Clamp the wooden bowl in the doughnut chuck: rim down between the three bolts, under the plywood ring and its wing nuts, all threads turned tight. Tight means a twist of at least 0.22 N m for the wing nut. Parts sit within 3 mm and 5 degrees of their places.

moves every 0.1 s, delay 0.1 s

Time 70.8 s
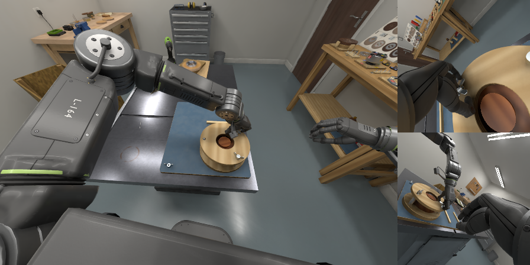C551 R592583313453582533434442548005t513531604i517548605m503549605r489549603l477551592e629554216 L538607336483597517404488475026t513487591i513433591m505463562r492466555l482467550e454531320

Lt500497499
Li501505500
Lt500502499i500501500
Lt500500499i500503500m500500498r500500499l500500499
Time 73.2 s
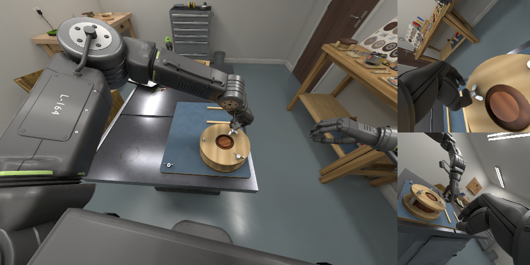C551 R592583313453582533434442548005t513531604i517548605m503549605r489549603l477551592e629554216 L538597336483597517404487475001t515472590i516452592m505464562r492466555l482468550e452527318

Lt500497500i501505499
Lt500496500
Li500501500
Lt500502504i498494507
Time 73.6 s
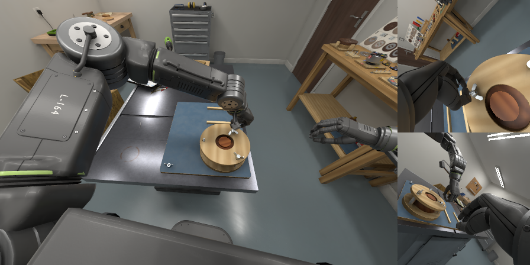C551 R592583313453582533434442548005t513531604i517548605m503549605r489549603l477551592e629554216 L538597336483597517404487475000t515468591i516457591m505464562r492466555l482468550e452527318

Lt499515512i496478514
Lt499532514i497466513
Lt498533508i498464504
Lt500526501
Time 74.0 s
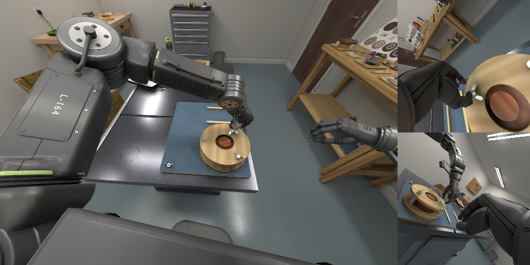C551 R592583313453582533434442548005t513531604i517548605m503549605r489549603l477551592e629554216 L538597336483597517404487475032t514491605i512428607m505464563r492466555l482468550e452527318

Lt499514498i500489497
hold
hold
hold
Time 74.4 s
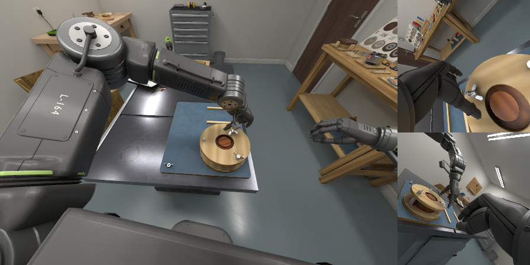C551 R592583313453582533434442548005t513531604i517548605m503549605r489549603l477551592e629554216 L538598336483597517404487475059t513510604i512412604m505464563r492466555l482468550e452527318

Lt500501500
L499499499500496499500t500495501i500511502
L498499500500489498500t500489501i500516502
L498499500500481496500t500487501i500515501
L497499500500475495500i500511500
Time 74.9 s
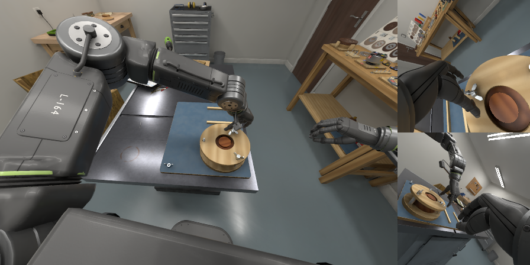C551 R592583313453582533434442548005t513531604i517548605m503549605r489549603l477551592e629554216 L538597336483597515407489466043t512501606i512426606m505464563r492466555l482468550e453526318

L497499500500471494500t500495499i500510500
L496499500500470494500t500495499i500511500e510494497
L496498501500469494500t500491500i500512500
L496498500500469494500t500490500i500506500
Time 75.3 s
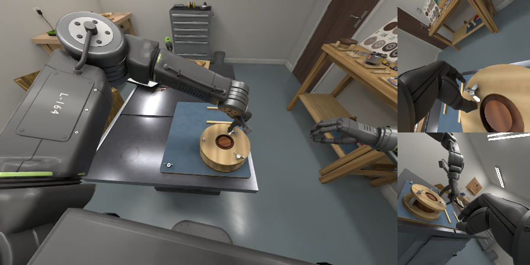C551 R592583313453582533434442548005t513531604i517548605m503549605r489549603l477551592e629554216 L537597336485598509423494437028t513492605i512440606m505464562r492466555l482468550e455524317

L496498500500469494500t500491500i500507500
L496498500500469494500t500490500
L496499500500470495500t500489500
L496499500500470495500t500495499i501506499m500500499e515500498
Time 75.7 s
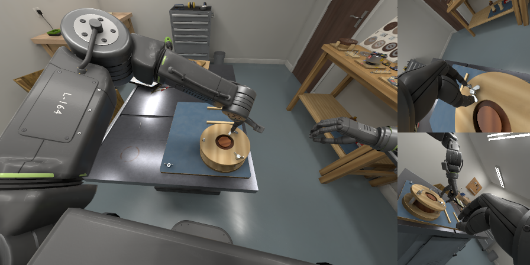C551 R592583313453582533434442548005t513531604i517548605m503549605r489549603l477551592e629554216 L536597337489599504450498414012t513480605i513446606m505464562r492466555l482468550e458524317

L496499501500470495500t500498499i500500499m500499500e516499497
L496498500500469494500t500498500i500499500m500499500e517497496
L496498500500469494500m500500501e520490492
L496499500501470495500e524484488
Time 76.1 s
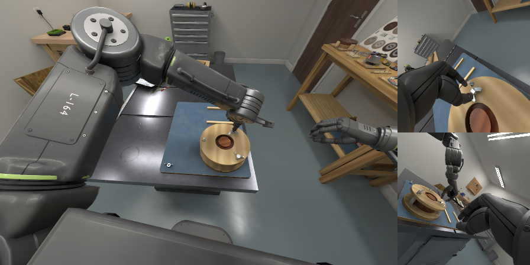C551 R592583313453582533434442548005t513531604i517548605m503549605r489549603l477551592e629554216 L535597337494600501483500402009t513476605i513446605m505463562r492466555l482468550e463523316

L496499500501472495500e524484487
L497498500501476496500e519490490
L497498500500482497500m500500499
hold
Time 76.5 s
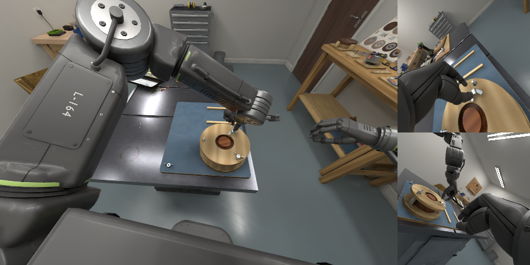C551 R592583313453582533434442548005t513531604i517548605m503549605r489549603l477551592e629554216 L535597337499600500512500401008t513476605i513446606m505463563r492466555l482468550e469518312

hold
hold
hold
hold
L499507499500500499500
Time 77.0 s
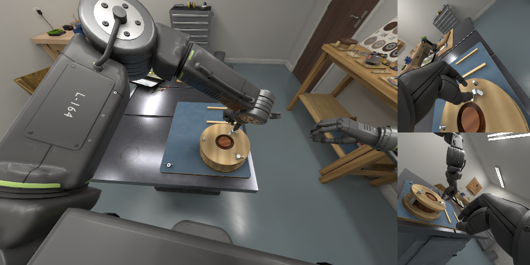C551 R592583313453582533434442548005t513531604i517548605m503549605r489549603l477551592e629554216 L535597337499600500515500401008t513476605i513446606m505463562r492466555l482468550e470518312

L499513500e502512505
L499517500e503515506
L500515500e503514505
L499513499e502513505
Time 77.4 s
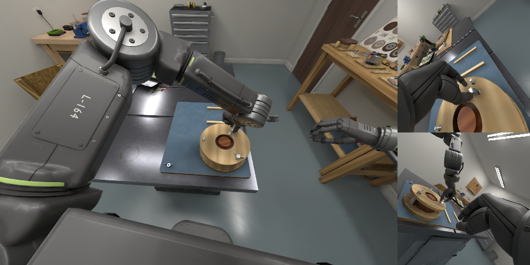C551 R592583313453582533434442548005t513531604i517548605m503549605r489549603l477551592e629554216 L535601337500600500515500401008t513476605i513446606m505463562r492466555l482468550e470522314

L499510499e501513505
L499506499e500510504
hold
hold
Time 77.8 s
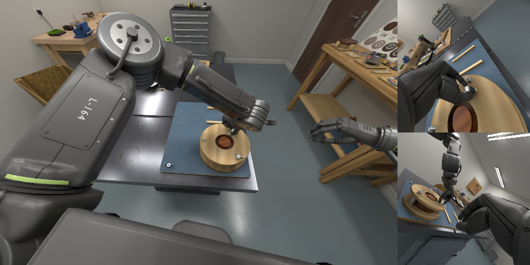C551 R592583313453582533434442548005t513531604i517548605m503549605r489549603l477551592e629554216 L535604338500600500515500401008t513475605i513446606m505463562r492466555l482468550e470525315

Lt500496500i500503500
Lt500494500i501506500
Lt500493500i500501500
Lt500492499
Lt500491499
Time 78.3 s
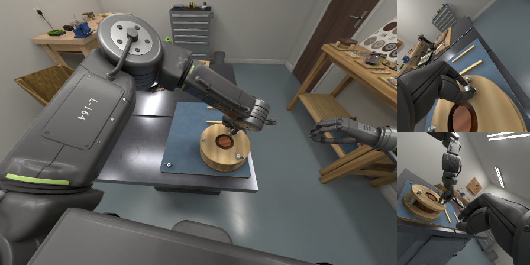C551 R592583314453582533434442548005t513531604i517548605m503549605r489549603l477551592e629554217 L535603338500600500515500401004t513473606i513449606m505463562r492466555l482468550e470525315

Lt500492499
Lt500494499i500502500
Lt501492497i501509498r500500499
Lt501487495i502514496m500500497r500500498l501499498
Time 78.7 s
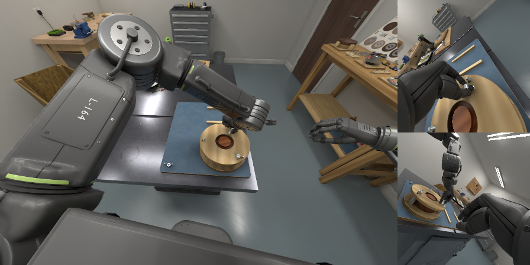C551 R592583314453582533434442548005t513531604i517548605m503549605r489549603l477551592e629554217 L535604338500600500515500401000t512467605i513449606m505463562r492466555l482468550e470525315

Lt501487495i502513495r500500497
Lt501489496i501509497m500500497
Li501509497m500500497r500500498l500500498
Lt502488495i502510496r500500498
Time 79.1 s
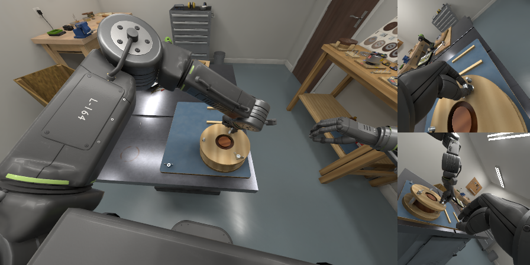C551 R592583313453582533434442548005t513531604i517548605m503549605r489549603l477551592e629554217 L535604338500600500515500401000t512466604i513452605m505463558r492466552l482467547e470525315

Lt502486494i502512495m500500497r500500498l500500498
hold
Lm500500498r500500498l501499498
Lm500500498r500500498
L498496499
L498488499m500499498r500499498l500500498e501488495
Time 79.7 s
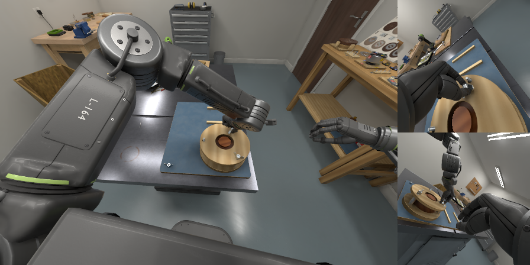C551 R592583313453582533434442548005t513531604i517548605m503549605r489549603l477551592e629554217 L535604338500600500515500401000t513466604i514453605m505463554r492466549l483466544e470525315

L498478500e499480492
L497470500500502500500e496475490
L489472502500509500500e482478495
L478482506500521500500t502485494r499499500l500499500e460489504
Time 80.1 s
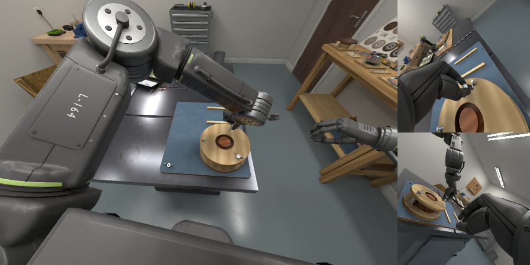C551 R592583313453582533434442548005t513531604i517548605m503549605r489549603l477551592e629554216 L534596338500600500512500401000t512466604i514453605m505462553r492465547l482466543e468518312

L466492511500532500500
L459499514500539500500
L456501515500542500500
L456502514500543500500e427508498
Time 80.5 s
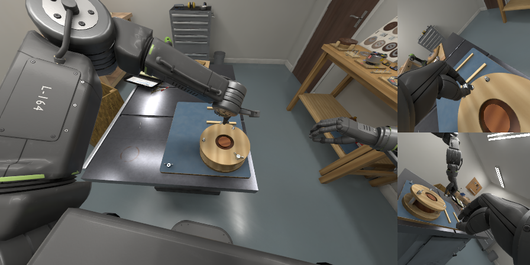C551 R592583313453582533434442548005t513531604i517548605m503549605r489549603l477551592e629554216 L523594342500600500473500404000t512465604i513452605m505462553r491465547l482465543e447518315

L456502514500544500500e431509493
L455502514499544500500e435513490
L455501515500544500500e438523490
L455501515500544500500e443534491
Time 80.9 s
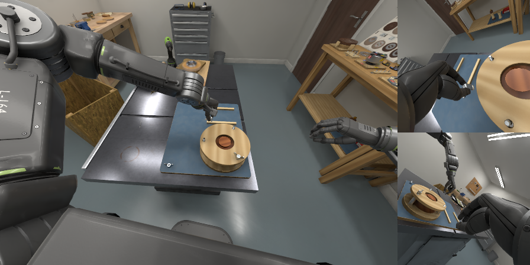C551 R592583313453582533434442548005t513531604i517548605m503549605r489549603l477551592e629554216 L508595347499600499430499429000t512465604i513452605m505462553r491465547l482465543e424522312

L455501516500544499500
L455502516500544499500
L457502515501544499500
L458503513501543499500
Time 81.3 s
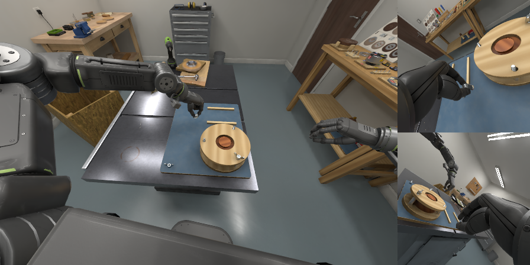C551 R593584313453582533434442548005t513531604i517548605m503549605r489549603l477551592e629554216 L494596353499600499404499471000t512465604i513452605m505462553r491465547l482465543e410536310

L464512511500538499500
L473528508500529499500e501527504
L484544505500518500500t503486495r500499499
L492553502
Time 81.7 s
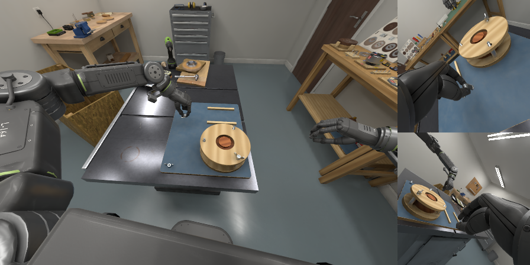C551 R593583313453582533434442548005t513531604i517548605m503549605r489549603l477551592e629554216 L484603356500600499400500506000t513465604i513452605m505462553r491464547l482465543e408546310

L496552500
L498545499501501500500
L499534498
L500524498e504510502
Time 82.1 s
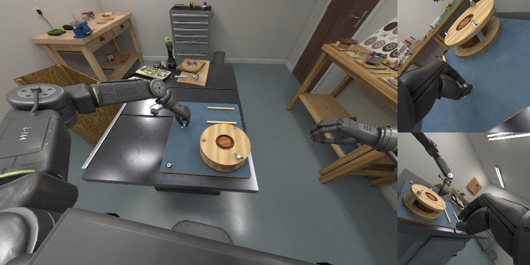C551 R592583313453582533434442548005t513531604i517548605m503549605r489549603l477551592e629554216 L483619356500600499400500509000t513465604i513452605m505462553r491464547l482465543e410554311

L500515499e504505502
hold
hold
hold
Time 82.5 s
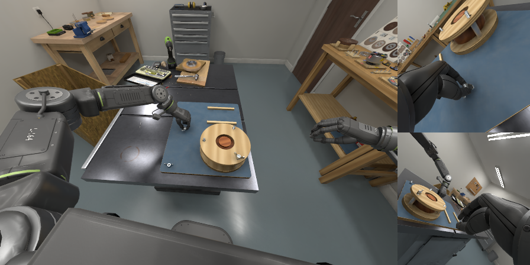C551 R592583313453582533434442548005t513531604i517548605m503549605r489549603l477551592e629554216 L483622357500600500400500509000t513465604i514453605m505462553r491464547l482465543e411555312

hold
L499502499
L499503499t501489496i501509497
Lt500496499i500503499
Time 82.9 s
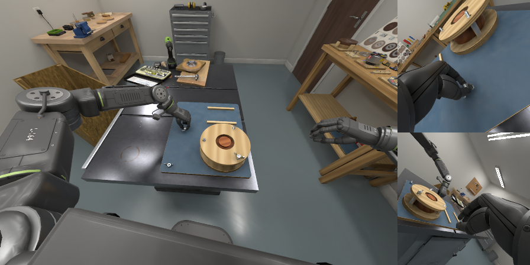C551 R593583313453582533434442548005t513531604i517548605m503549605r489549603l477551592e629554217 L483622357500600500400500509000t513465604i514452605m505462553r491464547l482465543e411555312

Lt500501500i500499500
Lt500502500i500499500
Lt500502500i500499500
Lt500503500i499498500
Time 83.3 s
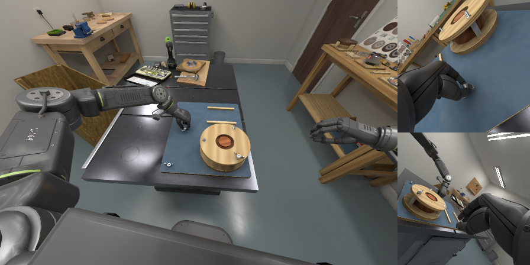C551 R593583313453582533434442548005t513531604i517548605m503549605r489549603l477551592e629554217 L483622357500600500400500509000t513466604i513451605m505462553r491464547l482465543e411555312

Lt500509500i499494500m500500501r500501501l500501501
Lt500511500i499491500m500499503l500502502
Lt500513501i499490501m500501504r500502505l500501504
Lt499512502i499490502m500502506r500501504l500501503
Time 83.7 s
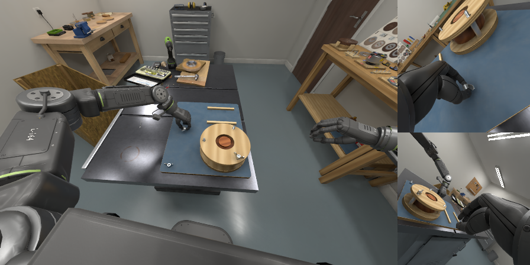C551 R593583313453582533434442548005t513531604i517548605m503549605r489549603l477551592e629554217 L483623357500600500400500509004t513472603i513448604m505462556r492465549l482467545e411555312

L498500499t499515501i499486501
L498493499t499516501i499484501m500499503r500500502l500500501
L499485499t499514501i499485501m500500502l501500501
L499478500499494500500t500510500i500489500m500500502r500500502l501500501
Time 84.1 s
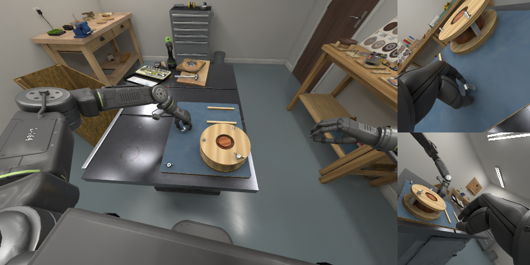C551 R593583313453582533434442548005t513531604i517548605m503549605r489549603l477551592e629554216 L483621356500600500400500509027t512488604i512432605m506463561r492466552l482467547e410554312

L499478499498487500500t500502500i500498500r500500502l501500501
L499485499496477500500t500501500l500500501
L498494499495469500500t500502500i501500500r500500502l500500501e490484493
L498500499494464499500t500504500i500498500l500500502e492481494
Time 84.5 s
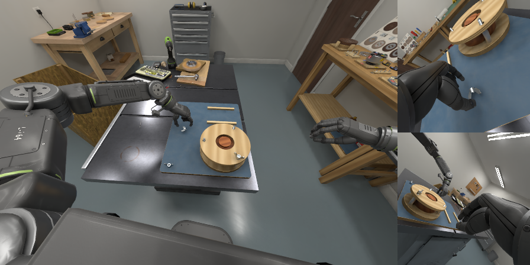C551 R592583313453582533434442548005t513531604i517548605m503549605r489549603l477551592e629554216 L483616356500600496401499488032t512491604i512429605m505463562r492466555l482467549e407550310

L498501500494461499500t500502500
L498502499494461499500t501506500i500495500e498480497
L498502499494460499500t500502500i500498500e499487498
L498502498494460499500t500507500i500494500e496498497
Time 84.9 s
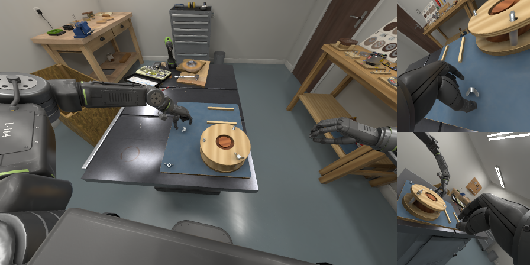C551 R592583313453582533434442548005t513531604i517548605m503549605r489549603l477551592e629554216 L483617356503599490416497446039t513496604i513425605m505463562r492466556l482467550e406544308

L498501499494460499500t500502500i500498500
L498502500494460499500t500507500i500494500
L498502500494460500500t500502500i500498500
L498502500495463500500t500507500i500493500
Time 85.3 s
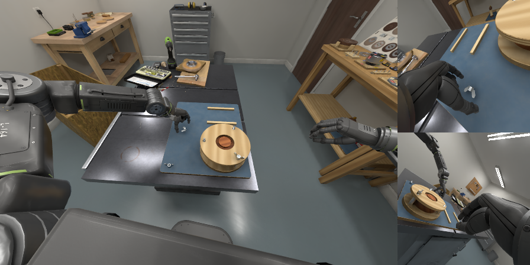C551 R593583313453582533434442548005t513531604i517548605m503549605r489549603l477551592e629554216 L482618356510598485448492415048t512502604i512419605m505463562r492466556l482467550e405544308

L499501500496467500500t500502500i500498500
L498501500497473499500t500507499i500494499
L499500499497479499500i500496499
hold
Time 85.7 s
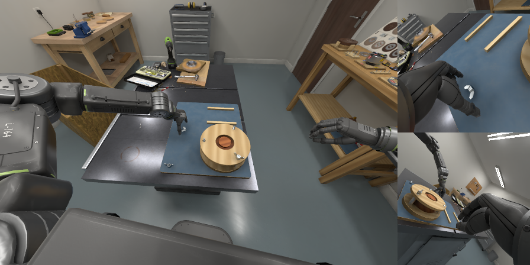C551 R592584313453582533434442548005t513531604i517548605m503549605r489549603l477551592e629554216 L482618356515598485479488403057t512508604i512414605m505463562r492466556l482467550e406546309

L499500499499494500500
hold
hold
hold
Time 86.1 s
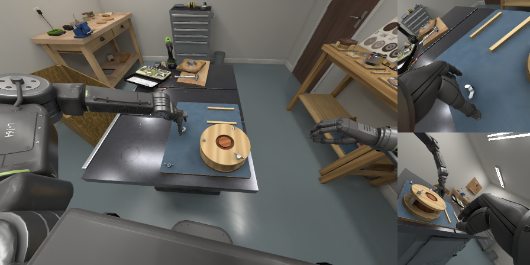C551 R593584313453582533434442548005t513531604i517548605m503549605r489549603l477551592e629554216 L482619356516598485484487402060t512510603i512411604m505463562r492466556l482467550e407546309

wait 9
Lt500493501i500502501
Lt500490498i500507501
Lt500487493i500511496
Lt500488487i500512491
Lt500494491i500509488
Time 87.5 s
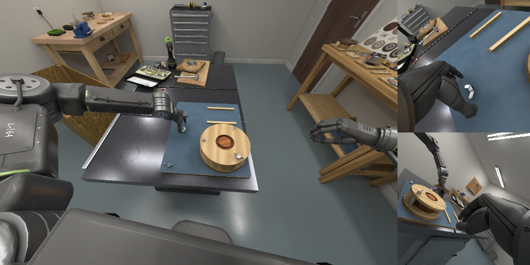C551 R593584313453582533434442548005t513531604i517548605m503549605r489549603l477551592e629554216 L482619356516598485484487402038t513495597i512425602m505463562r492466556l482467550e407546309

Lt500496494i500502494
Li500502496
Lt500497500i501503500r500500499l500500499
Lt500500499i500501497r500501500l501500500
Lt500499500i500501500
L499501499t500496499i500503499m500500498r500500498l500500499
L499508500t500501500i500500499m500500501r500499500l499500500
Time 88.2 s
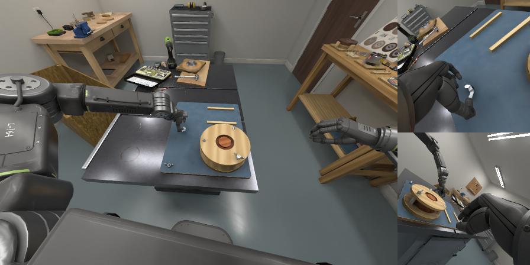C551 R593584313453582533434442548005t513531604i517548605m503549605r489549603l477551592e629554216 L482619356516598485484487402031t513490592i513430593m505463562r492467555l483467550e407546309

L498515501i500499498m500500501l500500501
L498518501r500500501l500500501e506505504
L498517501500500501500e506504504
L499514500e504505503
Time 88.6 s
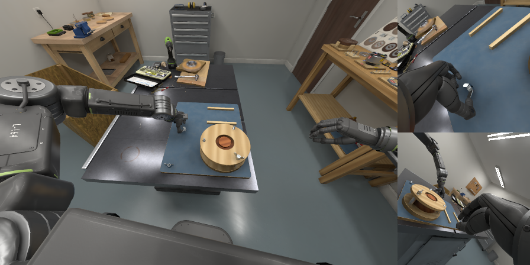C551 R593583313453582533434442548005t513531604i517548605m503549605r489549603l477551592e629554216 L482623357516598485484487402032t513491592i513430592m505463562r492466555l482467550e408547310

L499511499e504506503
L499508499500500500500
hold
hold
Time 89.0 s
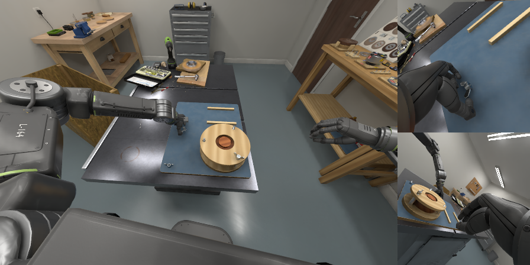C551 R592584313453582533434442548005t513531604i517548605m503549605r489549603l477551592e629554217 L482626357515598485484488402032t513491592i513431590m505463562r492466555l482467550e409549311

Li500499502
Li500499503
hold
L498503498
L497503497i499498504
L496503497t500495499i500504502
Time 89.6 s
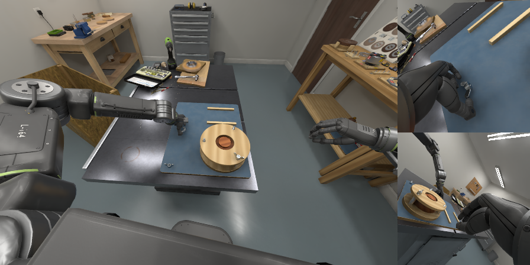C551 R593584313453582533434442548005t513531604i517548605m503549605r489549603l477551592e629554217 L482626357515598486484488402031t513491591i513431590m505463562r492466555l482467550e409549311

Li500505501
hold
Lt501495500
Li500505501
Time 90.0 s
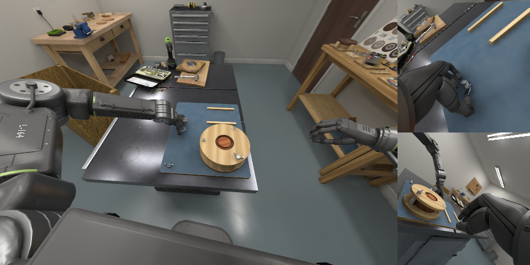C551 R592584313453582533434442548005t513531604i517548605m503549605r489549603l477551592e629554216 L481626357515598485484488402025t513486591i514433591m505463562r492466555l482467550e408549310

hold
Li500505501
hold
Lt500502500i500505501
Li500502500
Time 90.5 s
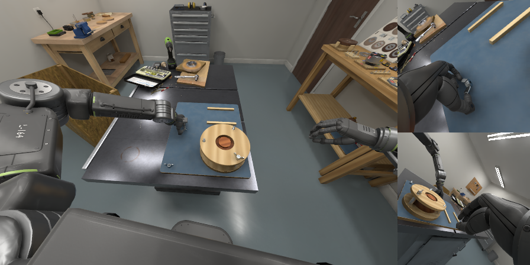C551 R592584313453582533434442548005t513531604i517548605m503549605r489549603l477551592e629554216 L481626357515598485484488402021t514483591i514435591m505463562r492466555l482467550e408549310

Lt500498499i500504500m500500498r500500498l501500498
Lt500496499i500505500m500500497
Lr500500497l501500498
Lm500500497l500500498
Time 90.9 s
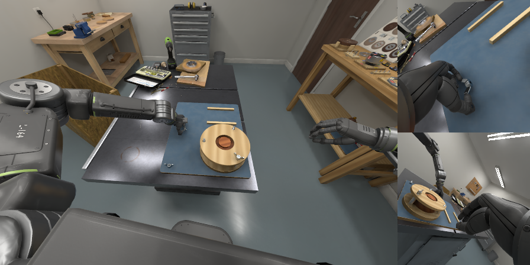C551 R592584313453582533434442548005t513531604i517548605m503549605r489549603l477551592e629554216 L481627357515598485484488402021t514483590i514436590m505463560r492466554l482467549e408549310

Lr500500498l500500498
Lm500500497r500500498l500500498
Lr500500498l500500498
Lt500497499m500500497r500500498
L499502498r500499498l500499498
L499498498
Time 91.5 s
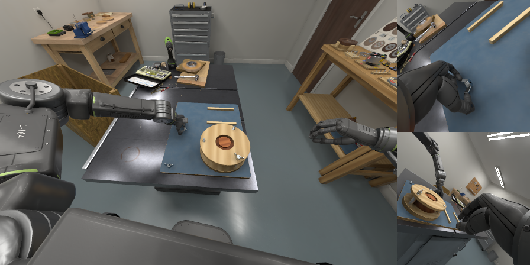C551 R592584313453582533434442548005t513531604i517548605m503549605r489549603l477551592e629554216 L481627357515598485484488402020t514483590i514436590m506463555r492466550l482467545e408549310

L499495498
L499491498
L499489499t500498500i500504499r500499499
L499487499t500498500r500499500
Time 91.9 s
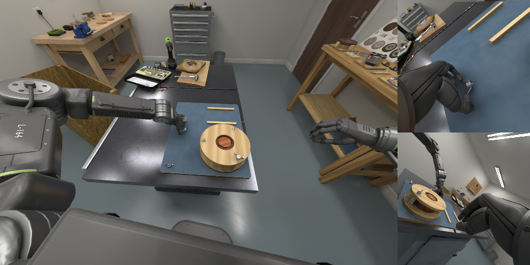C551 R593584313453582533434442548005t513531604i517548605m503549605r489549603l477551592e629554216 L481625356515598485484487402018t514482590i514439591m506463554r492465549l482466544e408549310

L499487499t500498500i500502500m500500501l500500501
L499488499t500498500i500504501m500500508r500501507l500501506
L499488499500501500500t501497501
L500489500502503502500t501497501i501504501
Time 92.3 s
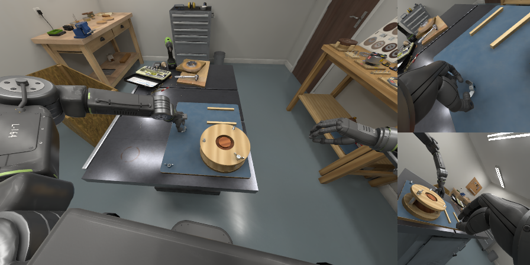C551 R593584313453582533434442548005t513531604i517548605m503549605r489549603l477551592e629554216 L481621356515598484484487402013t514479590i514442591m506464557r492465550l482466546e407547309

Lt501497500i501505500
L500496500502502501500t500497500i500505500
L499499499501501500500i500505500
Lt500498500i500505500
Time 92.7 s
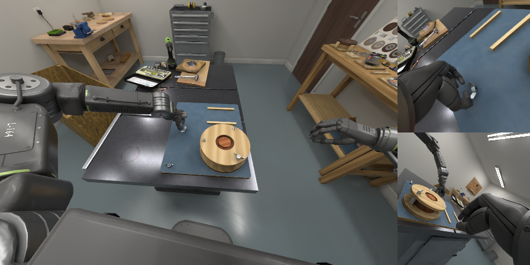C551 R592584313453582533434442548005t513531604i517548605m503549605r489549603l477551592e629554216 L481619357513598486481489402006t515475591i515449592m506463562r492466555l482467550e407545309

L499500499t500497500i501505500
Lt500497500i501505500
Lt500497500i501505500
Lt500496500
